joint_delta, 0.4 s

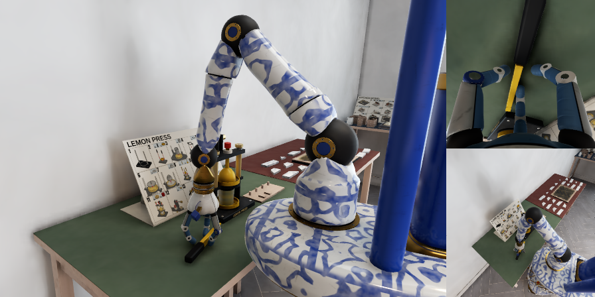R joints 11 39 9 132 -32 10 43, 387 -19 19, 0 0 -100, 96 -28 0, 41, tips 0 -29 147, 25 14 146, -25 14 147. Torso joints 585. Base. Camera 24 691 493, 38 -89 -24, -92 -40 2

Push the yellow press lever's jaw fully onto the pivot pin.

R541452546510521547477499t500501499i499500500m500500500 B500500500
